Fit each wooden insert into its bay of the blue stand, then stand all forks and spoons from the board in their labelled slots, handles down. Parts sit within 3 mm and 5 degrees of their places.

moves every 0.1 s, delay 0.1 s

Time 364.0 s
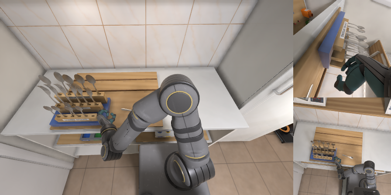C553 R457625324522546586413469538006t514526591i515554592m506537562e521553295 E498553

R529508518488518516500
R528508517489517516500
R526508516489517516500
R525507516489517516500
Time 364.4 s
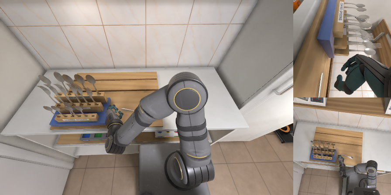C553 R466628329528560575428462558006t514526591i515554592m506537562e526553296 E498553

R523507515489517516500
R521506514489517516500e516500504
R520506513489517516500
R519506512489517516500
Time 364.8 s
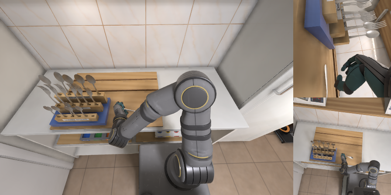C553 R473631333529573562446459574006t514526591i515554592m506537562e531552297 E498553

R518505511489517516500
R517505511489518516500
R515505510489518516500
R514505509490518516500
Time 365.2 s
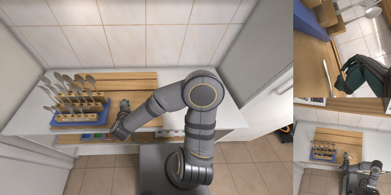C553 R478633336526584547468461586006t514526591i515554592m506537562e536552297 E498553

R513505507490517516500e516503505
R512504506490517516500e517503505
R511504505489517516500e517504506
R510504505489517516500
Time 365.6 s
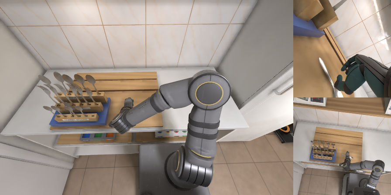C553 R480642342518592534491468594006t514526591i515554592m506537562e539559303 E498553

R508505504490516514500
R506508503492513512500
R504512501495509508500
R503516500497505505500
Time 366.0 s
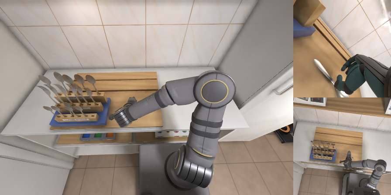C553 R483637338508597522511478597006t514526591i515554592m506537562e545554300 E498553

R502513500
hold
hold
R500502501t500499500
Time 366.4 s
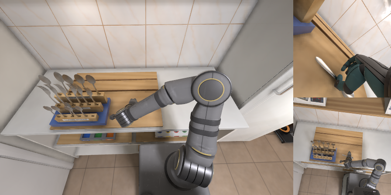C553 R484641338506598520515480597006t515527590i515554592m506537562e544555302 E498553

hold
Rt500498501
hold
R501500500t501497502
R501497500
R501494500t501497502
R500494500
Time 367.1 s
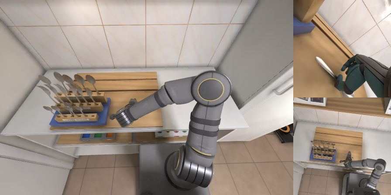C553 R484641338506598520515480597006t515526590i515554592m506537562e544555303 E498553

hold
Rt500501500
Rt500501499
R501499501
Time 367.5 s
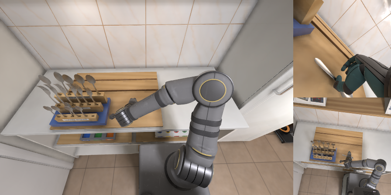C553 R484639338506598520514480597008t515525591i515554592m506537562e545555302 E498553

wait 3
R501497493500503500500
R501496486500505500500
R501502486500505500500
R501509491
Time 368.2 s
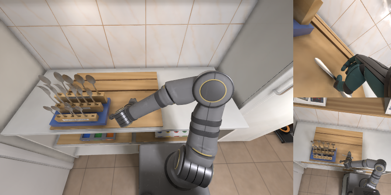C553 R484639337506598520516480597007t515525590i515554592m506537562e544554301 E498553

R500511496
hold
hold
hold
